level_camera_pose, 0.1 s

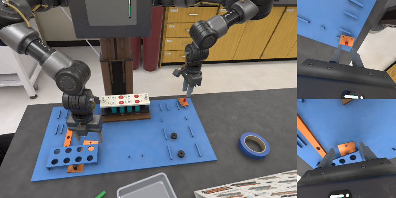R -199 622 424, 0 100 -1, 100 0 -5, 78. L 208 578 670, 0 100 0, -29 0 96, 31. Base. Camera 662, 3 69 73, 100 -5 0
R450655356500600499600500495078 L552645417500600500471500596031 B500500500

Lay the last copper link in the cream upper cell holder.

R450660356500600499600500495078 L552644417
